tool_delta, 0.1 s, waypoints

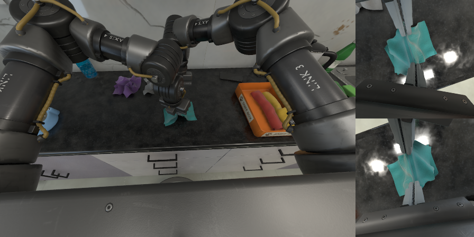R 6 437 422, 0 95 -30, -100 0 0, 3. L 4 437 329, 14 95 26, 89 -1 -46, 2. Base. Head -3 56. Camera 521, 0 83 56, 100 0 0

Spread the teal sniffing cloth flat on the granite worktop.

R518492473495501517503 L497499468496498511498 B500500499 E499500
